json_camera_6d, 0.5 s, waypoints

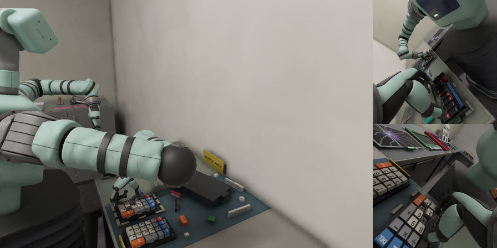R -191 258 733, 13 97 23, -86 22 -45, 17, tips 14 19 91, 14 60 90, 5 37 62. L -409 29 1014, -2 95 30, -55 -26 79, 17, tips 14 -19 91, 14 -60 92, 5 -37 62. Base. Camera 1297, 2 -95 -30
{"right": {"position": [-0.191, 0.258, 0.733], "rotation": [0.488, 0.139, -0.862, -0.863, 0.220, -0.454], "gripper": 0.017, "thumb": [0.014, 0.019, 0.091], "index": [0.014, 0.060, 0.090], "middle": [0.005, 0.037, 0.062]}, "left": {"position": [-0.409, 0.029, 1.014], "rotation": [-0.833, 0.150, -0.532, -0.553, -0.264, 0.791], "gripper": 0.017, "thumb": [0.014, -0.019, 0.091], "index": [0.014, -0.060, 0.092], "middle": [0.005, -0.037, 0.062]}, "base": [0.000, 0.000, 0.000]}

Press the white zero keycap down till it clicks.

{"right": {"position": [-0.190, 0.272, 0.738], "rotation": [0.486, 0.135, -0.863, -0.862, 0.239, -0.448], "gripper": 0.017, "thumb": [0.014, 0.019, 0.091], "index": [0.013, 0.061, 0.094], "middle": [0.005, 0.036, 0.062]}, "left": {"position": [-0.409, 0.030, 1.015], "rotation": [-0.840, 0.147, -0.523, -0.543, -0.269, 0.796], "gripper": 0.017, "thumb": [0.014, -0.019, 0.091], "index": [0.013, -0.060, 0.092], "middle": [0.005, -0.037, 0.062]}, "base": [0.000, 0.000, 0.001]}
